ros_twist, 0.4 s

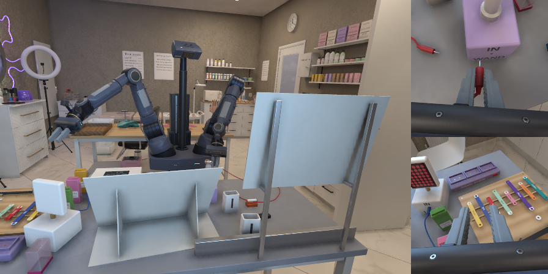R 408 -637 272, 76 -40 -52, -47 -88 0, 27. L 456 77 100, 53 -27 -80, -46 -89 0, 11. Base. Camera 1492 -288 545, -93 28 -25, 28 96 4

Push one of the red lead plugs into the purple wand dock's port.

right_twist: {linear: {x: -0.001, y: -0.001, z: 0.000}, angular: {x: 0.00, y: 0.00, z: 0.00}}
right_gripper: {position: 0.027}
left_twist: {linear: {x: -0.032, y: -0.037, z: -0.040}, angular: {x: -0.06, y: -0.15, z: 0.28}}
left_gripper: {position: 0.000}
cmd_vel: {linear: {x: 0.000, y: 0.000}, angular: {z: 0.000}}
